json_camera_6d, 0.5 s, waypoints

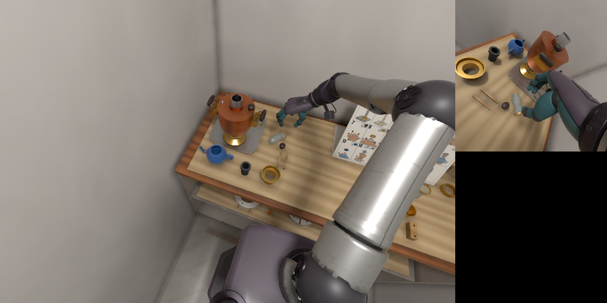R 250 -113 856, 0 51 86, -98 -15 9, 40, tips 15 19 124, 23 74 125, 6 74 125, -10 40 66, -22 39 60. Base. Camera 858, 0 -51 -86
{"arm": {"position": [0.250, -0.113, 0.856], "rotation": [-0.173, 0.846, -0.504, -0.985, -0.149, 0.088], "gripper": 0.040, "thumb": [0.015, 0.019, 0.124], "index": [0.023, 0.074, 0.125], "middle": [0.006, 0.074, 0.125], "ring": [-0.010, 0.040, 0.066], "little": [-0.022, 0.039, 0.060]}, "base": [0.000, 0.000, 0.000]}

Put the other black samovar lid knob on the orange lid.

{"arm": {"position": [0.255, -0.049, 0.935], "rotation": [0.522, 0.731, -0.440, -0.853, 0.446, -0.270], "gripper": 0.040, "thumb": [0.015, 0.019, 0.124], "index": [0.023, 0.074, 0.125], "middle": [0.006, 0.074, 0.125], "ring": [-0.010, 0.040, 0.066], "little": [-0.021, 0.039, 0.060]}, "base": [0.000, 0.000, 0.000]}
